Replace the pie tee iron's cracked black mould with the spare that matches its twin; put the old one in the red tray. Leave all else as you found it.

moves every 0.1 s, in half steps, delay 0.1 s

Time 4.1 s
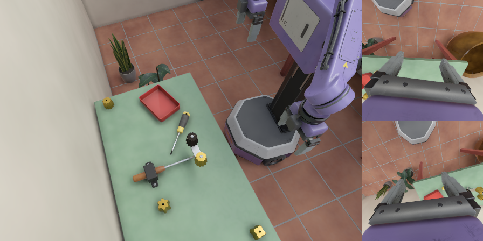C559 R558636426500600500525500403094e573571508 L583658330500600500525500403094e611567400

hold
B504500504
B514500515
B529501530
L496504496 B543502544
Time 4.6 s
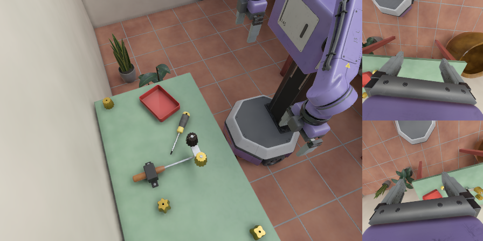C559 R556635424499600500527500404094e570571506 L584657328499600500527500404094e610567399

R490504493 B554503553
L496504494 B560503559
B563503563
R504500500 B562504563
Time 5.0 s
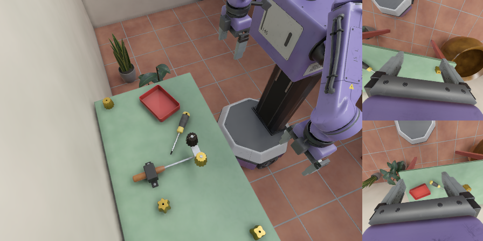C559 R540636402500600500542500409094e544571489 L582658312500600500542500409094e599567389

B558503559
B549503549
B538502537
B524501524
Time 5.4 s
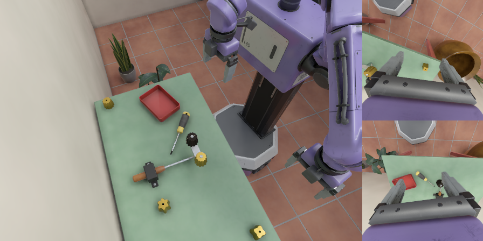C559 R528636378500600500556500417094e517571464 L585658297500600500556500417094e588567374

L504496506
R504496508 L502496506
hold
hold
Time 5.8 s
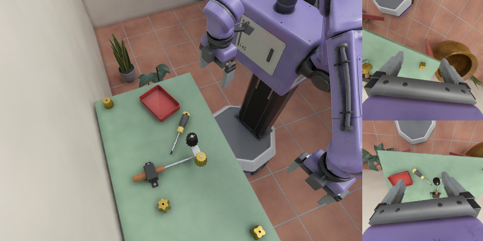C559 R527636375500600500558500419094e511571457 L585658295500600500558500419094e586567370

hold
hold
hold
hold
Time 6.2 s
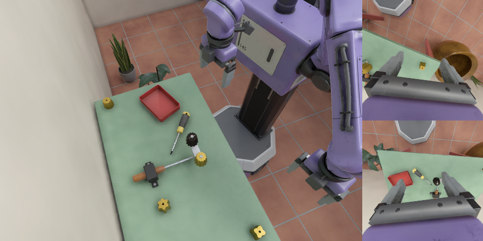C559 R526636375500600500558500419094e511571457 L585658294500600500558500419094e586567371

R488518497500492500462 L500498502500500500462
R471542490500482500500 L500500500
R453570483500472500500
R441584479500464500500e445546475
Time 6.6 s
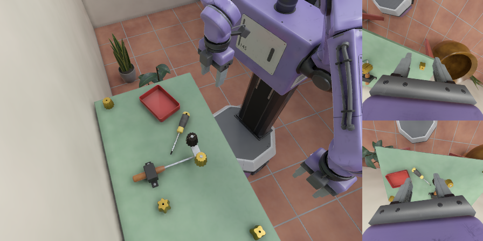C559 R524640374500600500564500423056e509572456 L585658295500600500558500419056e586567371

R433596478500460500500e436558471
R431600478500456500500e436564471
R431602478498456500500e442566473
R433598478498458500500e449566475
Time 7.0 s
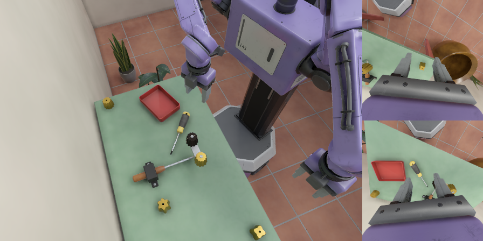C559 R513655370500600500579500439056e498582450 L585658295500600500558500419056e586567371

R441586479498464500500e459562478
R453570483498470502500e469552482
R465558488498478502500e477542485
R476552493500486502500e483534487
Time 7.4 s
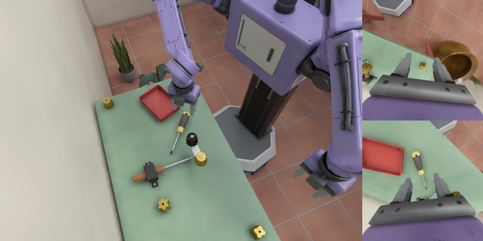C559 R501673366500600500592500462056e490593446 L585658295500600500558500419056e586567371

R484550495500492500500
R490550497500494500500
R496550498
R500546500
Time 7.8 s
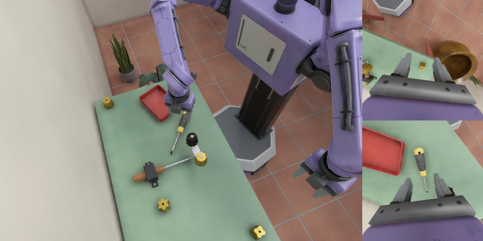C559 R498683365500600500594500467056e488599444 L585658295500600500558500419056e586567371

R500530500
hold
hold
hold
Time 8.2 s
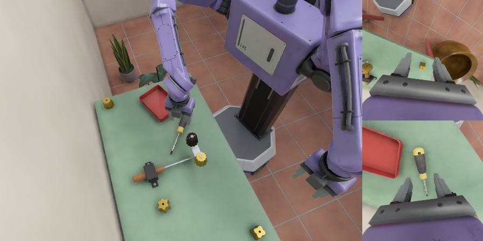C559 R498688365500600500595500467056e487602442 L585658295500600500558500419056e586567371

hold
L496502500
L488506503502502500500
L474512507506504500500e507498488
L459518514512508501500e515494477
L443524521514510501500e518494469
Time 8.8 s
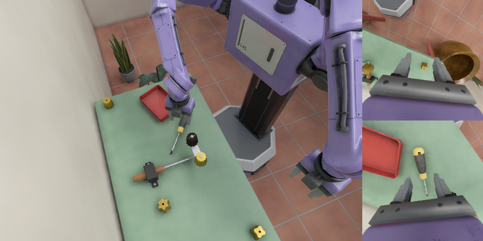C559 R498688365500600500595500467056e487602442 L583659295500600501557501418056e586567370

L429526528516514501500e520494465
L416528539518518503500e522496459
L405526553522524503500e527498450
L400526570524532505500e529500444
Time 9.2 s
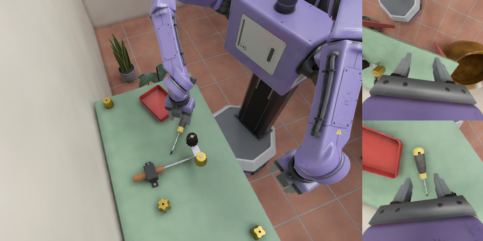C559 R498688365500600500595500467056e487602442 L569664301500599513549512413056e589566364

L399524586526542505500e531502440
L407520601526554505500e531506436
L418514617526568507500e530512432
L435506626527584509500e530516430
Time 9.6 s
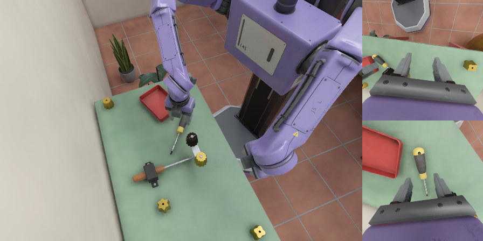C559 R498688365500600500595500467056e487602442 L553668315504596527527525407056e594567353

L449496627525596515500e530522426
L459484620521604519500e532528426
L462468608516606527500e534532428
L463454594510604534500e534534430
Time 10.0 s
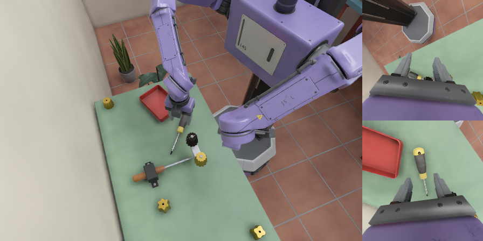C559 R498688365500600500595500467056e487602442 L541668340517592535463539416056e599570341

L462438578504598540500e536534434
L461426560499590546500e539536438
L462414544495582550500e541538444
L463406528489572553500e541540448
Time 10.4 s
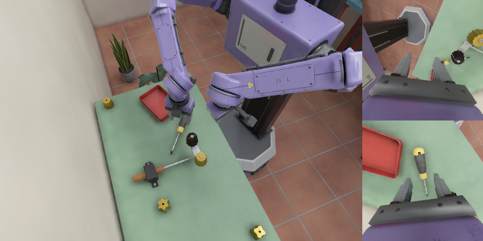C559 R498688365500600500595500467056e487602442 L534656354512596527413523456056e606576329

L465400516485562553500e542540454
L468398504483552553500e540538460
L474398495481542549500e538534466
L481404489480532545500e535532472
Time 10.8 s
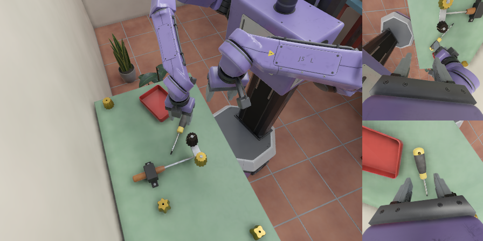C559 R498688365500600500595500467056e487602442 L528637356487598517401488493056e613583320

L487412485482524541500e531528476
L493424484484518535500e529524480
L495438486488514529500e523518487
L499454488491510521500e516514491
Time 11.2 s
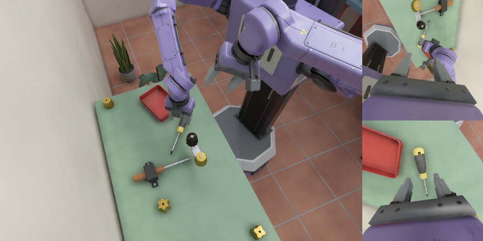C559 R498688365500600500595500467056e487601442 L526621353465593509407464511056e619589315

L500472492495506512500e510510493
L500486496e504504498
Le500502500
hold
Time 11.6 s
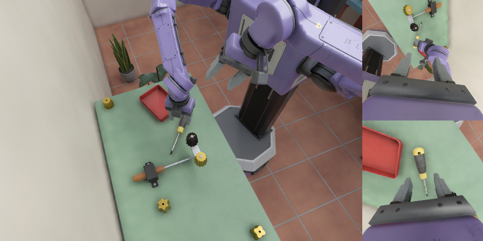C559 R498688365500600500595500467056e487601442 L526616352458591508411458515056e622591314

hold
hold
R500520498
R498544494e495524486
R496568492500502500500e493538480
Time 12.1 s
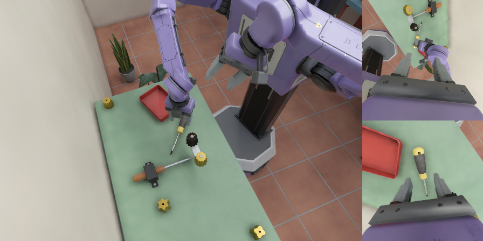C559 R498690365500600500595500467056e487602442 L526616352458591508411458515056e621591314

R496574492e493542478
R498568496e495536482
R500552498e497526486
R500530500e498516494
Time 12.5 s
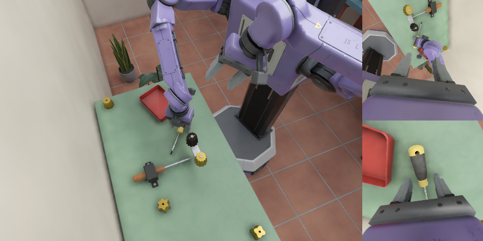C559 R498702364500600500594500467056e486609438 L526616352458591508411458515056e621591314

hold
hold
hold
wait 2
R500500500500500500460
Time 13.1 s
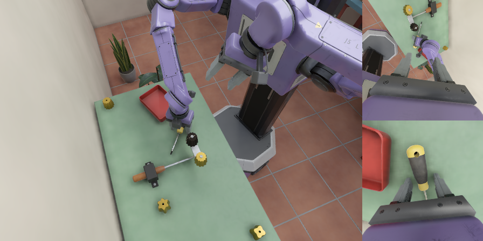C559 R498705364500600500594500467056e486611437 L526616352458591508411458515056e621591314

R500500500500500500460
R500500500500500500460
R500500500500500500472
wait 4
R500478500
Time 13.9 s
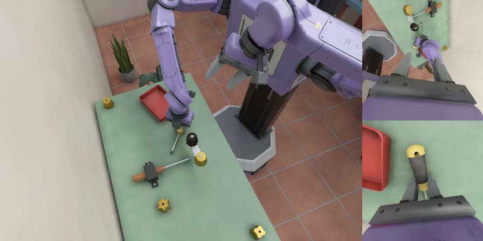C559 R498705364500600500594500467027e486611437 L526616352458591508411458515056e621591314

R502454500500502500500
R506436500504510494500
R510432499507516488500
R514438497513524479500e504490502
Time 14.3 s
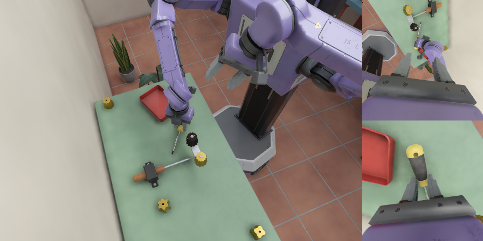C559 R498697364502600501593498463028e486607438 L526616352458591508411458515056e621591314

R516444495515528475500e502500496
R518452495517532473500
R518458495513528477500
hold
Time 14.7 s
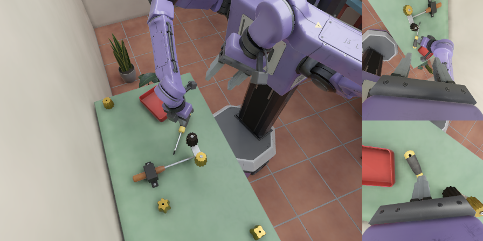C559 R501687363518598508584489447000e487606438 L526616352458591508411458515056e621591314

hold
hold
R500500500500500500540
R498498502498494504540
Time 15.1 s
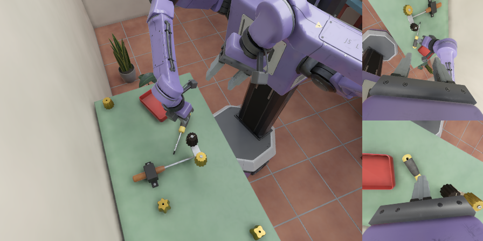C559 R502684362522597509581487443000e488606437 L526616352458591508411458515056e621591314

R496498502494488508540
R494496504491480513519
R492496504489474517500
R490496507489470519500
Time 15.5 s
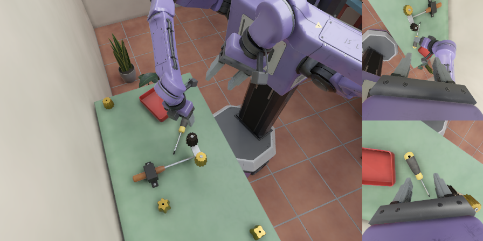C559 R502684363516598507586490450056e488604438 L526616352458591508411458515056e621591314

R490498507489470521500
R490502505489474519500
R492506502491478515500
R496520502494486508500e492508504
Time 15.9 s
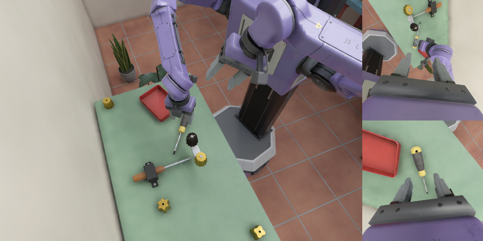C559 R500684364503600501594498467056e488601441 L526616352458591508411458515056e621591314

R498530502e492516498
R500526500
hold
hold
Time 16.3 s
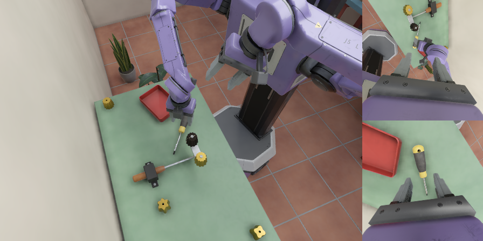C559 R499688364500600500596500471056e487603441 L526616352458591508411458515056e621591314

hold
R500500502
hold
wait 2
R500520500
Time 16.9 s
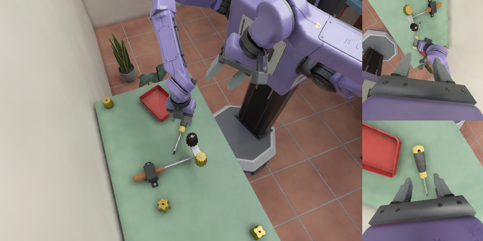C559 R499688364500600500596500471056e487603441 L526616352458591508411458515056e621591314

R500542500
R500564500
R498570498500502502500e495536482
R498566500
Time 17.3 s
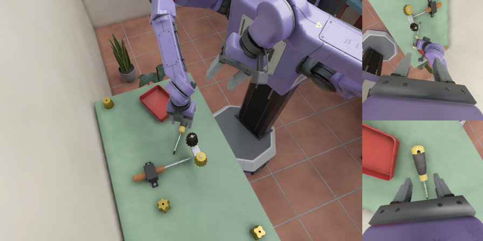C559 R499693364500600500596500471056e486606440 L526616352458591508411458515056e621591314

R500550500
R500528500
hold
R500502500
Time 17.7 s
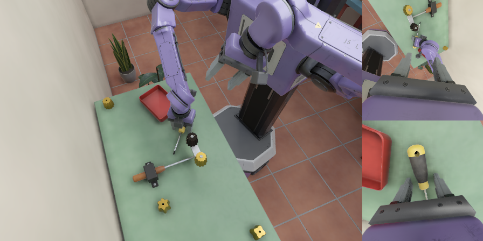C559 R499705364500600500595500470056e486611437 L526616352458591508411458515056e621591314

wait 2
R500500500500500500460
R500500500500500500460
R500500500500500500460
R500500502500500500472
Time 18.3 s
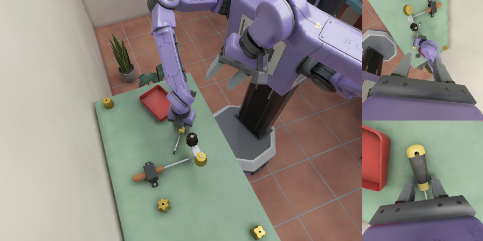C559 R499705364499600500595501470041e486611437 L526616352458591508411458515056e621591314

hold
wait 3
R500476500
R502454500502502498500
R506434498504508492500e503476512
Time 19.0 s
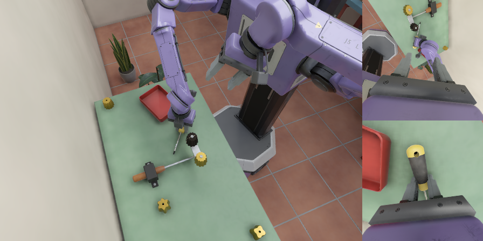C559 R499704364500600500595500470027e486610437 L526616352458591508411458515056e621591314

R510434497509516485500e502482508
R514438495513526479500e504490500
R516444495515532477500
R518450493515534475500
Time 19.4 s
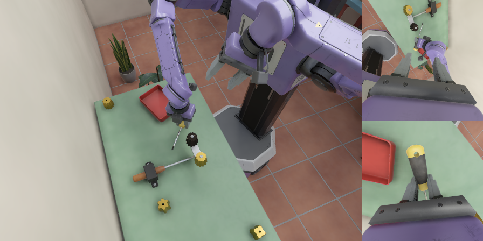C559 R501693364507600504592495462027e487607438 L526616352458591508411458515056e621591314

R518450493515532475500
R518450495517532475500
R518450495517532475500
R518450493517534473500
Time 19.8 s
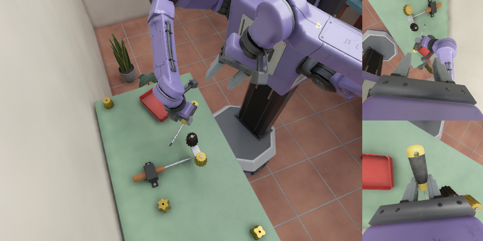C559 R504683362525596511580486442027e488605437 L526616352458591508411458515056e621591314

R518450491515534473500e500506496
R518450491515534473500
R518450493515532475500
R520448493517532475500
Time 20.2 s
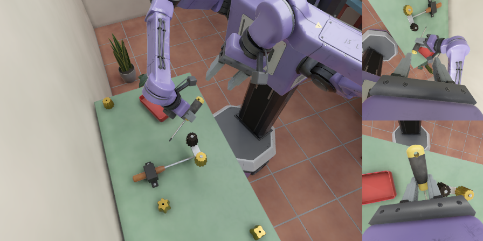C559 R507674361543589512563480425027e489606436 L526616352458591508411458515056e621591314

R520448491517532475500
R517448489517534473500
R515448489515534473500
R516448491515534473500
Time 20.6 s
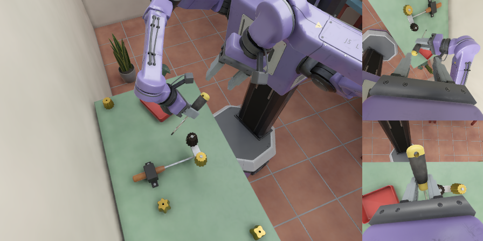C559 R511664359559580510542480411027e489605435 L526616352458591508411458515056e621591314

R515448489515534475500
R515448489517532475500e493502512
R515446487517532475500e491502517
R515446489515532473500
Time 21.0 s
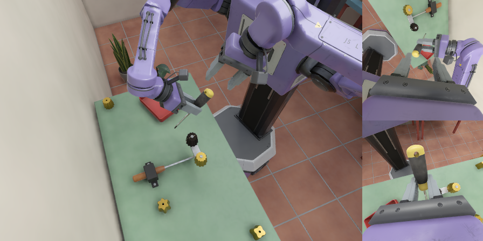C559 R513655357573568503519485403027e488605437 L526616352458591508411458515056e621591314

R515448489515534473500
R513450489515532475500
R511454489513530477500
R509462489511522481500
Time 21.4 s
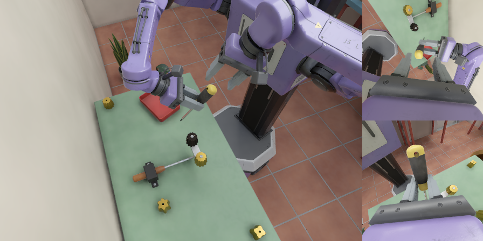C559 R516645355583555493496493400027e486604441 L526616352458591508411458515056e621591314

R506472492507518486500
R504484496
hold
hold
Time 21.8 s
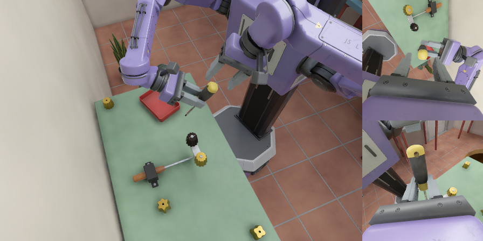C559 R518640353586548486484499401027e485603444 L526616352458591508411458515056e621591314

hold
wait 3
L490522503498500502500
L480546505498498506500
L468570508
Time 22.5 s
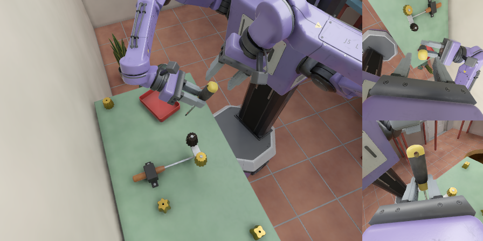C559 R518639354587548485483499401027e485603444 L525617352458590507411457515056e621591314

L462576506
L464572506
L472556506
L486532503498500502500
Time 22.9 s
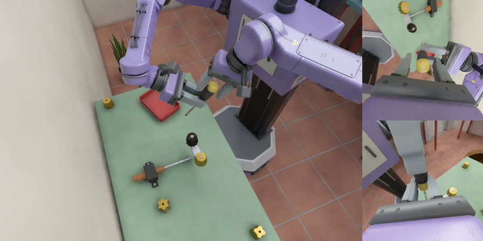C559 R518640353587548485483499401027e485603444 L519631353456590507412456515056e617593312

hold
hold
L500498500500500500500
hold
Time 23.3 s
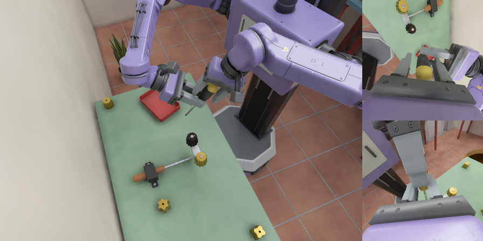C559 R518640354587548485483499401027e485603444 L517635354456589506412455515056e616594312

hold
L500500500500500500460
L502500500500500500460
L502500500500500500460
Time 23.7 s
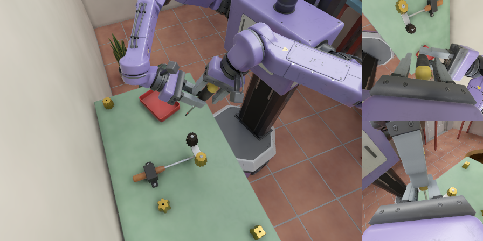C559 R518640354587548485483499401027e485603444 L517635354456589506412455515051e616594312

R500498500502500500500 L500500502500500500471
L500500502
hold
hold
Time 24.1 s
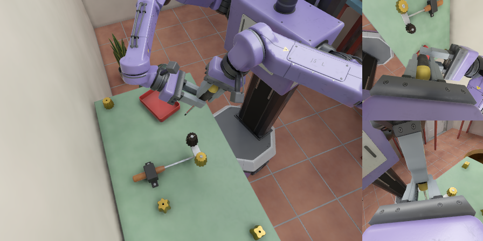C559 R518640353586548485483499401027e485603444 L517635353456589506412455515029e616594312

R500498500500500500529
hold
hold
hold
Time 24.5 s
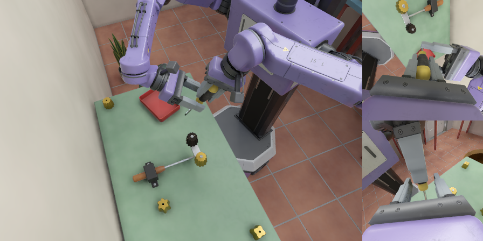C559 R517639353586548485483499401056e485603444 L517635354456589506412455515029e616594312

R492496502
R474486505
R453476511
R439470515498500504500
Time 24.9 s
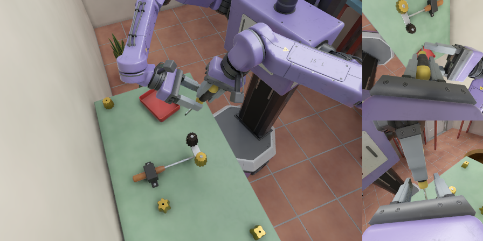C559 R516638354586548485483500401056e485603444 L517635354456589506412455515029e616594312

R443480521497500512500 L498498498500502498500
R461498528493500524500 L494498494498506492500
R482518533490498535500 L491498488495512486500
R496528536486498539500 L487498483493516478500e458494506
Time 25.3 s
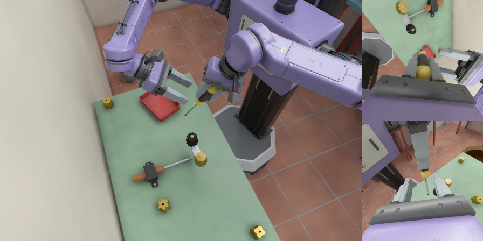C559 R505635358581556483483495402056e485601446 L516635353459591507411458518029e615593312

R500532536486498541500 L483498479493520474500
R502532534486500541500e507462560 L481498477490522472500
R500532534488500541500 L479498475490522472500
R502532534486498539500 L480496473488522471500
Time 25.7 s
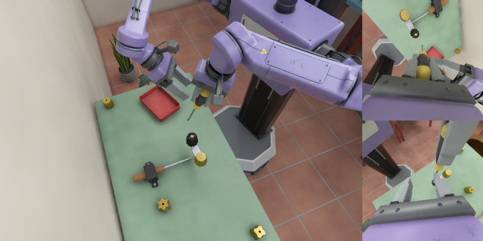C559 R505641364567571479486484402056e486593457 L514634349473596506409472529029e606592314

R502530534486498539500 L480496473490522470500
R502530534486500539500 L483500475491522474500
R500530532488500541500 L485508479493518478500
R502530532488500541500 L489518485493512484500
